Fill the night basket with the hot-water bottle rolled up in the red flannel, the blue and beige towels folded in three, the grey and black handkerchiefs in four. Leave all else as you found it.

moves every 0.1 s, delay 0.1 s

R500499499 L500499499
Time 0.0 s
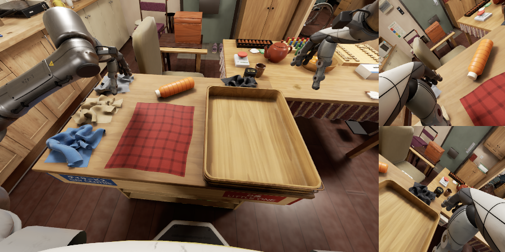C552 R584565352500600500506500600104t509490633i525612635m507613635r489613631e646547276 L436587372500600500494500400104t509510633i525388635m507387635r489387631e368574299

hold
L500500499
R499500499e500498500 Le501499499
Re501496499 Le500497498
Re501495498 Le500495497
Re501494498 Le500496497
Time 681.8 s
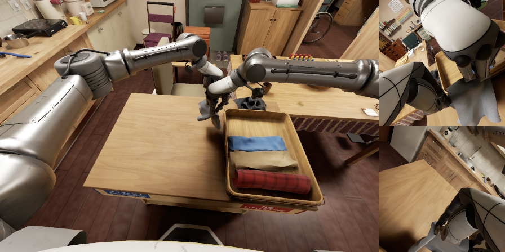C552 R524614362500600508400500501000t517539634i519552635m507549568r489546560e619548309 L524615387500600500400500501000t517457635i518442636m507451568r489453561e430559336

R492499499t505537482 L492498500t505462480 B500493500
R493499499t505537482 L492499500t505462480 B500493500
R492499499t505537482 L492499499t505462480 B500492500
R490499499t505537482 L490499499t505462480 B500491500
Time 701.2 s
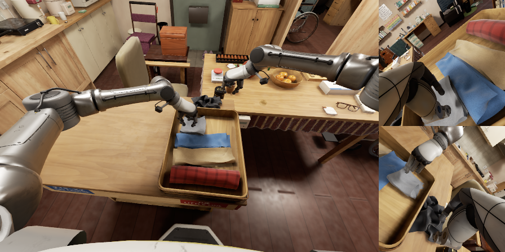C552 R548623403504598520402500519014t515529634i517572635m507547581r489543571e611550315 L497644370501600501401501510014t515470634i516428636m506453580r489457571e402577324

L497472517503496500500
L497474519503496501500
L497475520504496501500
L497478521504495500500
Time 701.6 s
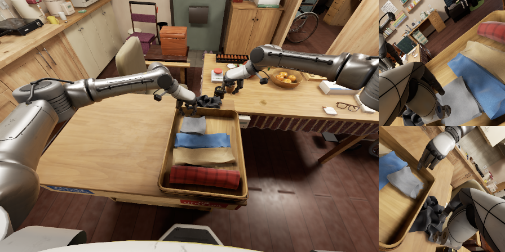C552 R548623403504598520402500519014t515529634i517572635m507547581r489543571e611550315 L496632378500600506400500504014t515470634i516428636m506453580r489457571e402571326

L496481521504495500500
L496485519504496500500
L497489516504497500500
L498492512504497500500
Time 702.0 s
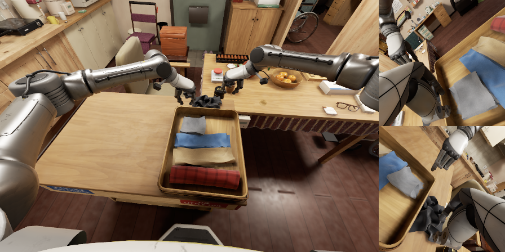C552 R548623403504598520402500519014t515529634i517572635m507547581r489543571e611550315 L494625387500599511400500498014t515470634i516428636m506453580r489457571e403567327

L498494508503498500500
hold
L499498500
hold
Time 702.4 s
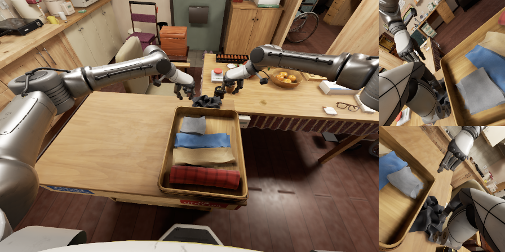C552 R548623403504598520402500519014t515529634i517572635m507547581r489543571e611550315 L494623391499599514400500495014t515470634i516428636m506453580r489457571e403567327

hold
L500500504501499501500t500499500i500503500
L501500510502497502500t501495500i500506500e510496505
L502500515504496502500t501492500i500506500
L503501520505495503500t501496500i501506500
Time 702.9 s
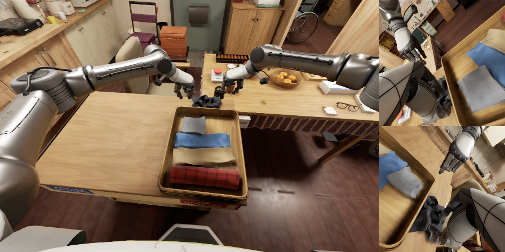C552 R548623403504598520402500519014t515529634i517572635m507547581r489543571e611550315 L494623394497599516400498492009t516467634i516432636m506453580r489457571e406565328

L503504525506494505500t501497500i501505500
L503506529507493506500t500501500i500502499
L503509529507492506500t501491498i501510497m500500499r500500499
L504511529508491506500t500500501i500501500m500500501r500499500
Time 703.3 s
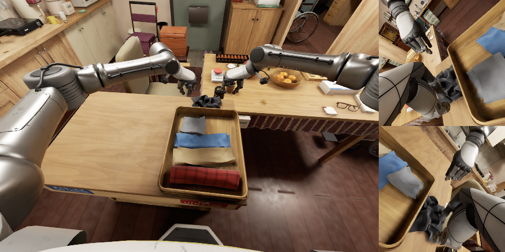C552 R548623403504598520402500519014t515529634i517572635m507547581r489543571e611550315 L495626406488597523402492483002t516464634i517438635m506453580r489457571e415566332

L504514528508491507500t500500501i500498501m500500501r500500501
L504516526508491507500t500493498i501506498m500500499r500500499
L505519524508491508500t500499500i499499501m501500500r500501500
L507520522509490508500i499497501
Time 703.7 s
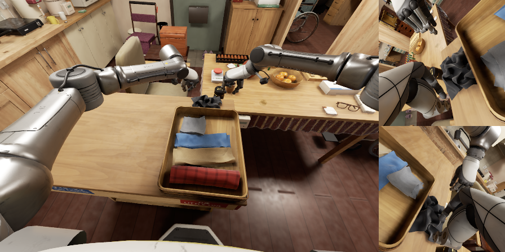C552 R548623403504598520402500519014t515529634i517572635m507547581r489543571e611550315 L496632419475592530406484469000t517458633i518443634m506453580r489457571e428570334

L510522518508491508500m500500501r500500501
L511523514507492507500
L511521509505494505500
L509518505504495504500
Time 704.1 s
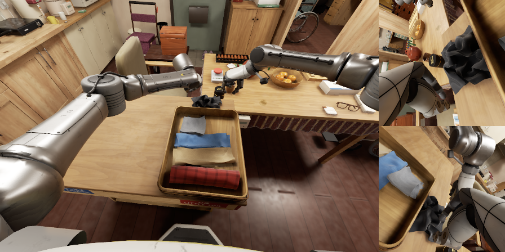C552 R548623402504598520402500519014t515529634i517572635m507547581r489543571e611550315 L499642427461586534413478455000t517461634i517438636m507453580r489457572e444576333

L506513503504497503500
L504509501503498503500
L502504499
hold
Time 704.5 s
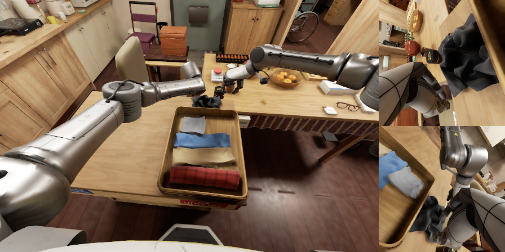C552 R548623402504598520402500519014t515529634i517572635m507547581r489543571e611550315 L502648429455582535417476450000t517461634i517438636m507453581r489457572e452578332

hold
L498499498
hold
hold
L499500498
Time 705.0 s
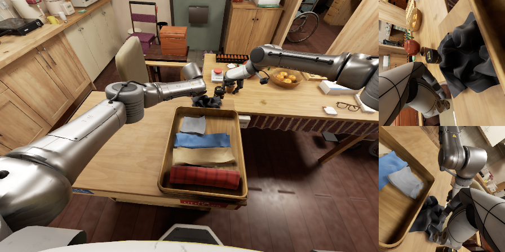C552 R548623402504598520402500519014t515529634i517572635m507547581r489543571e611550315 L502648429455582535417476450000t517461634i517438636m507453581r489457572e452579332

L499502498
L499504498
L499506498
L500507497
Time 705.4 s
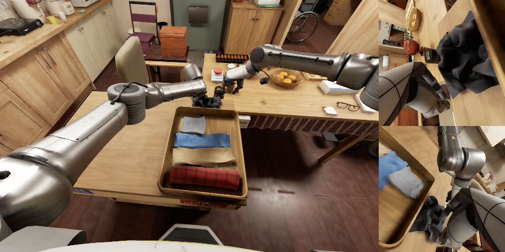C552 R548623403504598520402500519014t515529634i517572635m507547581r489543571e611550315 L502650430455582535417476450000t517461634i517438636m507453581r489457572e454580331

L500508497
L499509498
L499508498
L500506497500500499500
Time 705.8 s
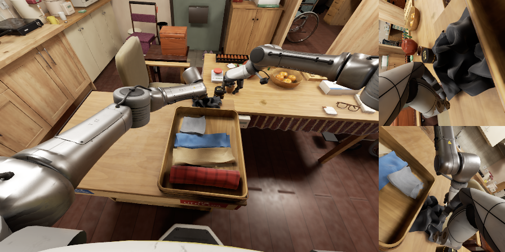C552 R548623402504598520402500519014t515529634i517572635m507547581r489543571e611550315 L503654430455582535417476450000t517461634i517438636m507453581r489457572e457582330

L499504497
L499503498
L499502497
L499500497
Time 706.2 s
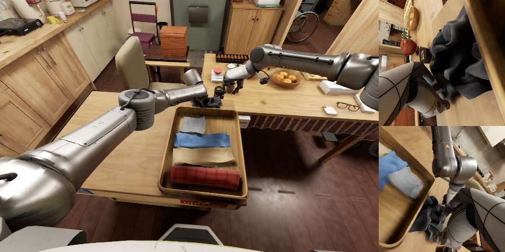C552 R548623403504598520402500519014t515529634i517572635m507547581r489543571e610550315 L503657430456582535417476450000t517461634i517438636m507453581r489457572e460583329

hold
hold
L494499496
L490498496
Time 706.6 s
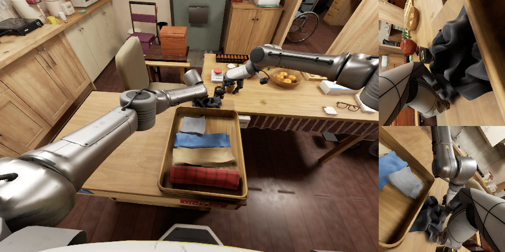C552 R548623403504598520402500519014t515529634i517572635m507547581r489543571e610550315 L503657430456582535417476450000t517461634i517438636m507453581r489457572e459583329

L486499497
L485499497
L481498496499500500500e484497503
L479498496e482496503
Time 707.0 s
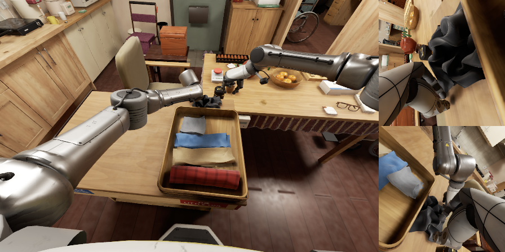C552 R548623403504598520402500519014t515529634i517572635m507547581r489543571e610550315 L497657430455583535417476450000t517461634i517438636m507453581r489457572e451583330

L477499496499501499500
L478499496498501499500
L478498496498501499500
L478498496
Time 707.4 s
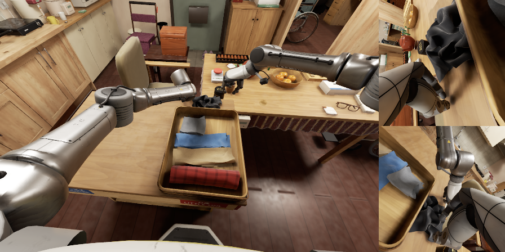C552 R548623403504598520402500519014t515529634i517572635m507547581r489543571e611550315 L488657429457584534416476452000t517461634i517438636m507453581r489457572e440582331

L478499496499502499500
L478499495498502499500
L478498495498501499500
L479498495498501499500
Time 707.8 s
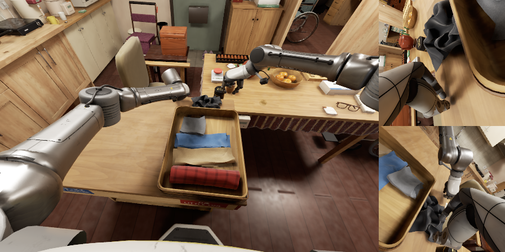C552 R548623403504598520402500519014t515529634i517572635m507547581r489543571e611550315 L479657427459585533414476454000t517461634i517438636m507453581r489457572e430582331

L479499496498502500500
L479499495498502499500
L479499494498502499500
L479498494497502499500
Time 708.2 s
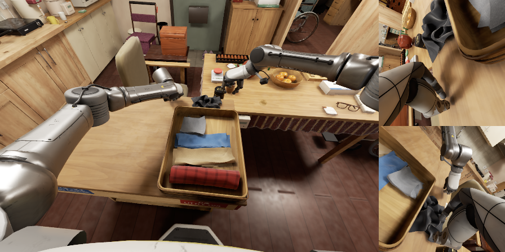C552 R548623403504598520402500519014t515529634i517572635m507547581r489543571e611550315 L470657426461586532413476458000t517461634i517438636m507453581r489457572e422581329

L479498495497502499500
L480498494497502499500e490494499
L480499493497502498500e489494499
L479498493497502498500
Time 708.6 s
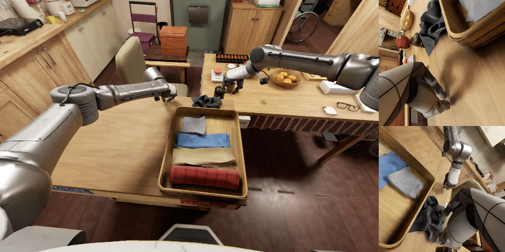C552 R548623403504598520402500519014t515529634i517572635m507547581r489543571e611550315 L461657424463588529411476462000t517461634i517438636m507453581r489457572e414578328

L480499493496503499500
L482499493496503499500
L485498494497502499500
L487498494497502499500
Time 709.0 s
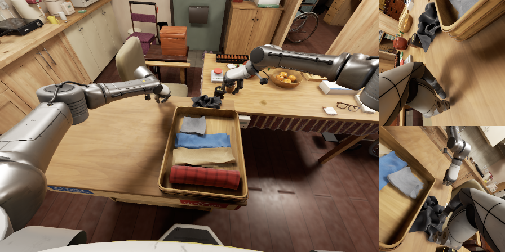C552 R548623403504598520402500519014t515529634i517572635m507547581r489543571e611550315 L454656421466590527409476467000t517461634i517438636m507453581r489457572e409576327

L490499495
L493499496499501500500
hold
hold
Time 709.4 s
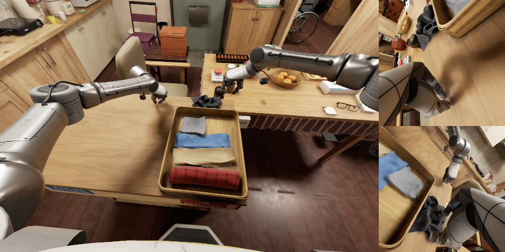C552 R548623403504598520402500519014t515529634i517572635m507547581r489543571e611550315 L451656420467591525408476469000t517461634i517438636m507453581r489457572e407576326

hold
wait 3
L501499498
hold
hold
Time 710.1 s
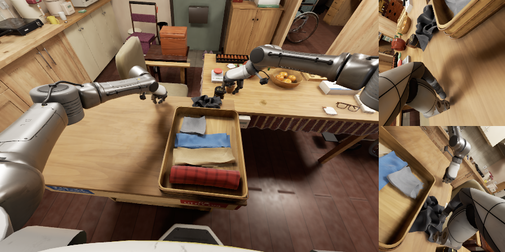C552 R548623403504598520402500519014t515529634i517572635m507547581r489543571e611550315 L451657420467591525408475469000t517461634i517438636m507453581r489457572e407576326

hold
L504495499499499499500
L509492501498498497500
L514489502498497496500
L517488503498496496500
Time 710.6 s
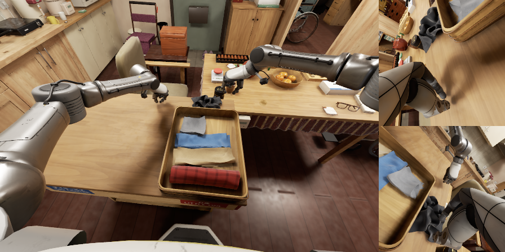C552 R548623403504598520402500519014t515529634i517572635m507547581r489543571e611550315 L455654421470593522408478467000t517461634i517438636m507453581r489457572e410575328

L521486504498494495500
L525485505498493493500
L526486505498493492500
L527486504498492491500
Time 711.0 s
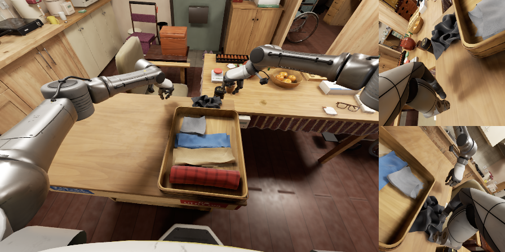C552 R548623403504598520402500519014t515529634i517572635m507547581r489543571e611550315 L465649423477596516410486459000t517461634i517438636m507453581r489457572e416574330

L526486504499491491500e517498505
L527488504500491491500e517498505
L527489504500491490500
L528490504500491490500
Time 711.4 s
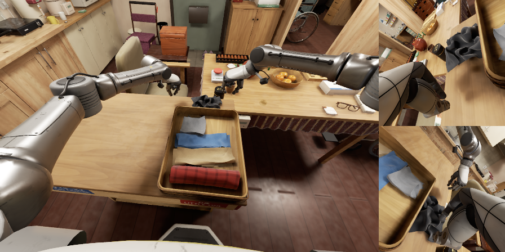C552 R548623403504598520402500519014t515529634i517572635m507547581r489543571e611550315 L478644426489599513415497447000t517461634i517438636m507453581r489457572e421573332

L528493504500491491500
L528495504501490491500
L529499504501490491500
L528502505501490491500
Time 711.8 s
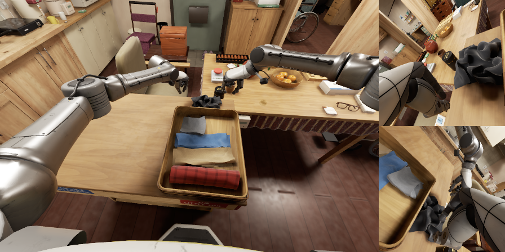C552 R548623403504598520402500519014t515529634i517572635m507547581r489543571e611550315 L491642429501599512425508435000t517461634i517438636m507453581r489457572e428576332

L527505504502491492500
L524508503502492493500
L520509503502493494500
L516508502502493495500
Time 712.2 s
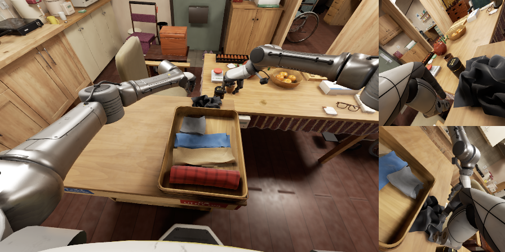C552 R548623402504598520402500519014t515529634i517572635m507547581r489543571e611550315 L502646432510599514435517426000t517461634i517438636m507453581r489457572e437581331

L511505500501495496500
L507503499501497497500
L504501498
L501499498501499500500
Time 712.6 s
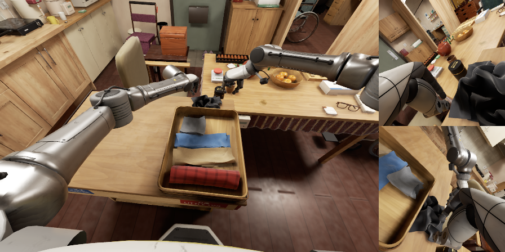C552 R548623402504598520402500519014t515529634i517572635m507547581r489543571e611550315 L506648433513598515439520423000t517461634i517438636m507453581r489457572e441584331

hold
hold
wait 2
L498499496
L497499496
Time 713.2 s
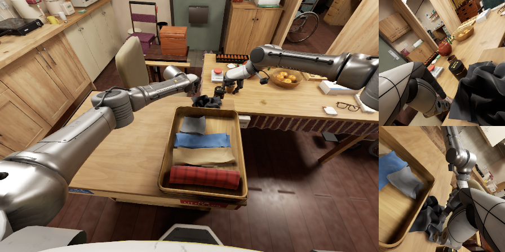C552 R548623402504598520402500519014t515529634i517572635m507547581r489543571e611550315 L506648433513598516440521423000t517461634i517438636m507453581r489457572e441584330

hold
L498498497
hold
hold
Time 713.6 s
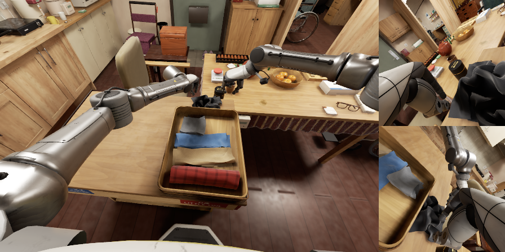C552 R548623402504598520402500519014t515529634i517572635m507547581r489543571e611550315 L505648433513598516440521423000t517461634i517438636m507453581r489457572e440584330

L499500497
L499502497
L500504497
L500506497
L501508497
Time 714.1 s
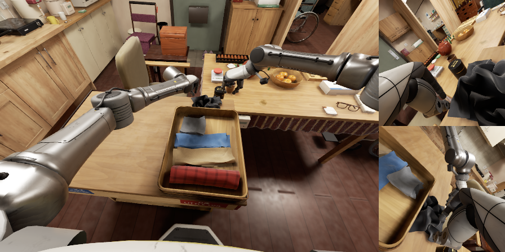C552 R548623402504598520402500519014t515529634i517572635m507547581r489543571e611550315 L506650433513598516440521423000t517461634i517438636m507453581r489457572e442585330

L501509497
L500508497
L500508497
L500507496
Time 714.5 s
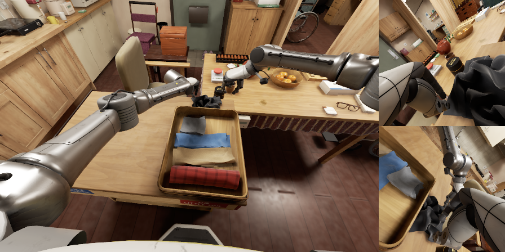C552 R548623402504598520402500519014t515529634i517572635m507547581r489543571e611550315 L506654433513598516440521423000t517461634i517438636m507453581r489457572e447586329

L500505496
L499503496
L499502496
hold
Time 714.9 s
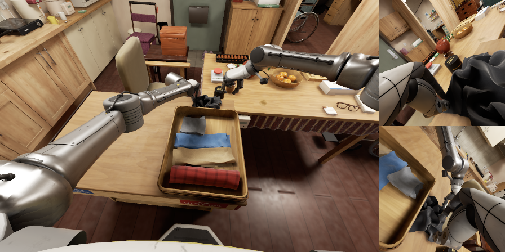C552 R548623403504598520402500519014t515529634i517572635m507547581r489543571e611550315 L507657433513598516440521423000t517460634i517438636m507453581r489457572e450587329

hold
hold
L498502496
L496502496t500502500
L494502496
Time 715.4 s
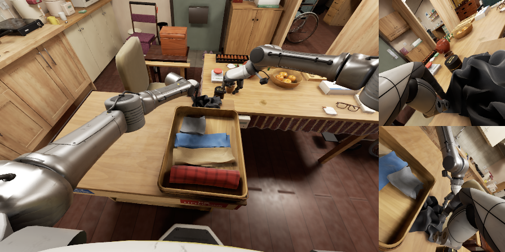C552 R548623403504598520402500519014t515529634i517572635m507547581r489543571e610550316 L506657434513598516440521423000t517460634i517438636m507453581r489457572e450587330

L492501496
L490501496
L489500495t499505502
L490500495t499507502
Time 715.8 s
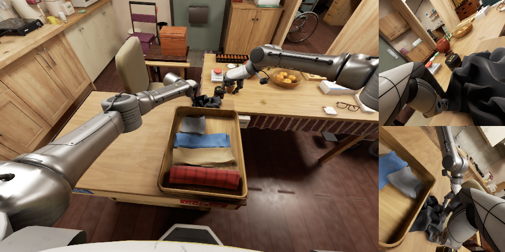C552 R548623403504598520402500519014t515529634i517572635m507547581r489543571e610550315 L504657433513598516440521423000t517457633i517438636m507453581r489457572e445587329

L489500496t498508503
L489501495e493498501
L489501495t498508502
L489501496500501501500t498510502
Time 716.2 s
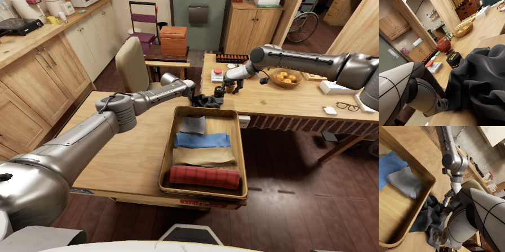C552 R548623403504598520402500519014t515529634i517572635m507547581r489543571e610550315 L500657433513598516440521423000t517457634i517438636m507453581r489457572e441587330

L490501496t498510502
L491501496t498510502
L492502495t498510502
L493502495t498510502
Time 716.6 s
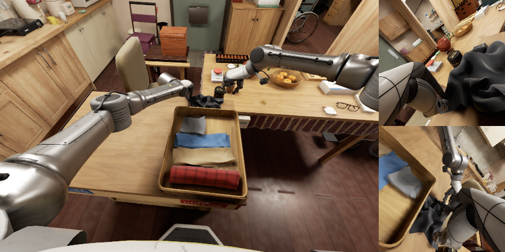C552 R548623403504598520402500519014t515529634i517572635m507547581r489543571e610550315 L498657433513598516439521424000t517459634i517438636m507453581r489457572e438587329

L494502496t498510502
Lt498510502
hold
Lt498510502
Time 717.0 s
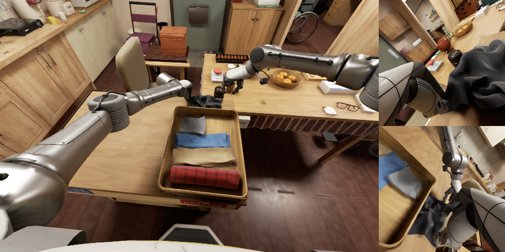C552 R548623403504598520402500519014t515529634i517572635m507547581r489543571e610550315 L496657433513598516439521424000t517460634i517438636m507453581r489457572e437587330

hold
hold
Lt498511502
hold
L492502496500501500500
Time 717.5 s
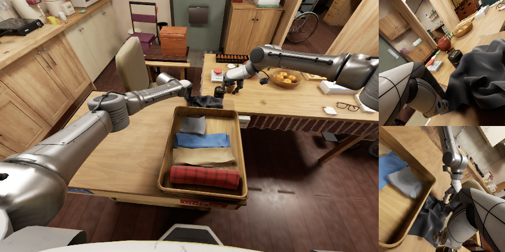C552 R548623403504598520402500519014t515529634i517572635m507547581r489543571e610550315 L496657433513598516439521424000t517461634i517438636m507453581r489457572e437587330

L482503495500503500500
L470504494500505500500
R498499499 L460504492500507500500
L452504491500509500500
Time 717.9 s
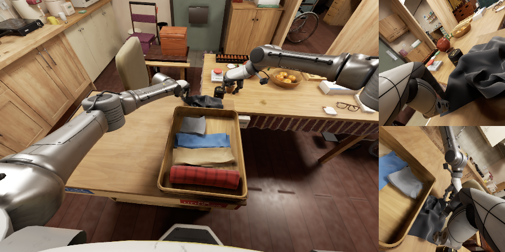C552 R548623403504598520402500519014t515529634i517572635m507547581r489543571e610550316 L488657432514598516435521427000t517460634i517438636m507453581r489457572e429586329

L446504488500511500500
L449504487500511500500t498511503
L456503487499510500500t498512503
L466503488499509501500
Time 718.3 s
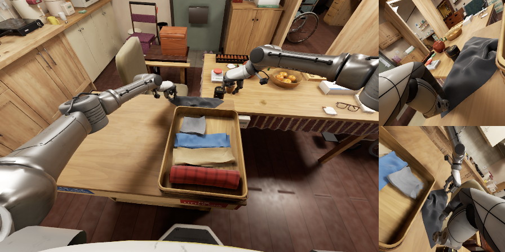C552 R548623403504598520402500519014t515529634i517572635m507547581r489543571e611550316 L469657428516598514425522438000t517458634i517438636m507453581r489457572e417587326

L475503490499507501500t498514503
L484503492
L492504494500502500500
L496504496500501500500t497514503
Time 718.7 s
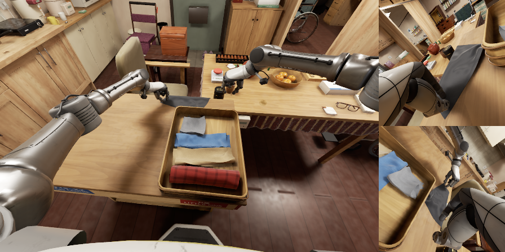C552 R548623403504598520402500519014t515529634i517572635m507547581r489543571e610550316 L460657426517598513420521444000t517459634i517438636m507453581r489457572e414587325

hold
Lt497516502
L497504497t497516502
hold
